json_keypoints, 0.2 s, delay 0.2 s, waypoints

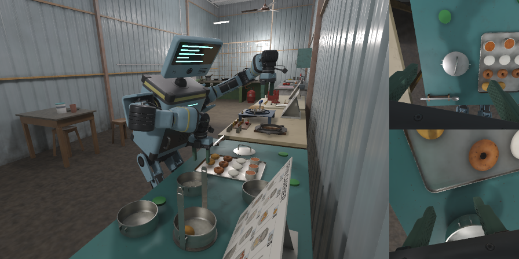R 361 -133 90, -1 4 -100, 98 22 0, 60. L 498 307 371, 0 0 -100, 0 -100 0, 110. Base. Camera 986 -897 534, -63 72 -28, 76 65 -3
{"right": {"points": [362.2, -137.4, 209.4, 322.3, -141.9, 89.5, 400.4, -124.3, 89.5]}, "left": {"points": [498.0, 306.3, 491.1, 498.2, 241.8, 370.8, 498.2, 371.8, 371.3]}, "base": [0.0, 0.0, 0.000]}

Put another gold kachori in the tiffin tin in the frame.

{"right": {"points": [338.1, -52.6, 204.7, 295.8, -55.0, 85.6, 370.5, -26.1, 85.4]}, "left": {"points": [498.1, 306.5, 491.7, 498.2, 241.4, 371.7, 498.0, 371.4, 371.7]}}
